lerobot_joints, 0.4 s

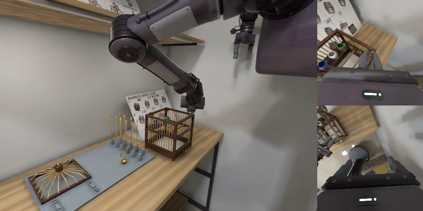R joints -17 139 23 111 -68 41 138, 440 -314 527, 0 0 -100, 0 -100 0, 110. L joints 66 38 -109 107 -4 -36 81, 492 -23 240, 58 -50 -65, -66 -75 -1, 18. Torso joints 945. Base. Camera -112 544 487, 83 -50 -27, -51 -86 4
{"right_j1.pos": -17.0, "right_j2.pos": 138.7, "right_j3.pos": 23.3, "right_j4.pos": 111.3, "right_j5.pos": -67.9, "right_j6.pos": 41.5, "right_j7.pos": 137.6, "right_grip.pos": 100, "left_j1.pos": 65.9, "left_j2.pos": 38.1, "left_j3.pos": -108.7, "left_j4.pos": 107.4, "left_j5.pos": -3.7, "left_j6.pos": -35.8, "left_j7.pos": 81.3, "left_grip.pos": 16, "t1.pos": 944.9, "forward.pos": 0.0, "left.pos": 0.0, "turn_left.pos": 0.0}

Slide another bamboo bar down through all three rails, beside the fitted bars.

{"right_j1.pos": -17.2, "right_j2.pos": 138.7, "right_j3.pos": 23.3, "right_j4.pos": 111.3, "right_j5.pos": -67.8, "right_j6.pos": 41.4, "right_j7.pos": 137.7, "right_grip.pos": 100, "left_j1.pos": 69.0, "left_j2.pos": 50.7, "left_j3.pos": -110.3, "left_j4.pos": 113.1, "left_j5.pos": -3.4, "left_j6.pos": -32.2, "left_j7.pos": 81.3, "left_grip.pos": 22, "t1.pos": 945.9, "forward.pos": 0.0, "left.pos": 0.1, "turn_left.pos": 0.0}
